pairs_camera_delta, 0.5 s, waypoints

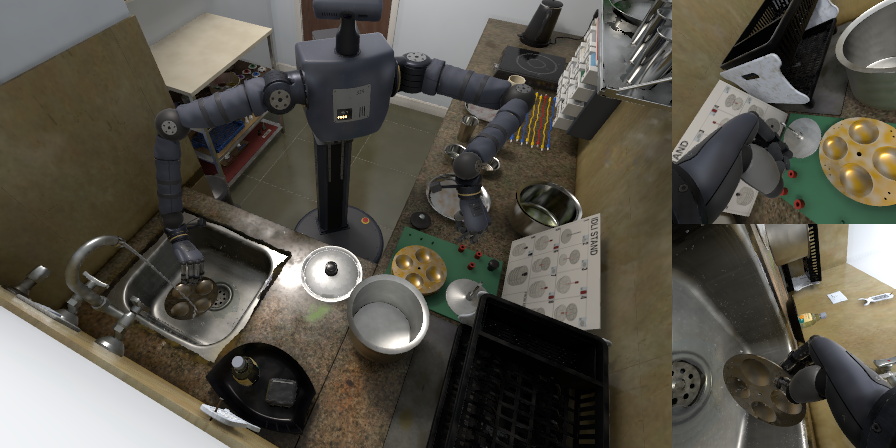R -476 190 1129, -8 97 25, 81 21 -55, 0, tips 17 42 123, 20 54 125, 2 51 124, -12 49 120, -28 51 109. L 370 42 990, -1 58 81, -35 -76 54, 0, tips 21 -44 80, 18 -48 125, 6 -44 75, -10 -40 66, -22 -39 60. Base. Camera 1028, 1 -59 -81

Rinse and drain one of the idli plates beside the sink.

R: position x=+5 y=-6 z=+4 rotation rx=+0.2 ry=+0.5 rz=+0.1 thumb thumb_x=+5 thumb_y=+39 thumb_z=-25 index index_x=-1 index_y=-26 index_z=-13 middle middle_x=+2 middle_y=-9 middle_z=-5 ring ring_x=+0 ring_y=-2 ring_z=-1 little little_x=+0 little_y=+0 little_z=+0 | L: position x=+0 y=+0 z=+0 thumb thumb_x=+0 thumb_y=+0 thumb_z=+0 index index_x=+0 index_y=-1 index_z=+0 middle middle_x=+0 middle_y=-1 middle_z=-1 ring ring_x=+0 ring_y=+0 ring_z=+0 little little_x=+0 little_y=+0 little_z=+0 | base forward=+0 left=+0 turn_left=+0.0
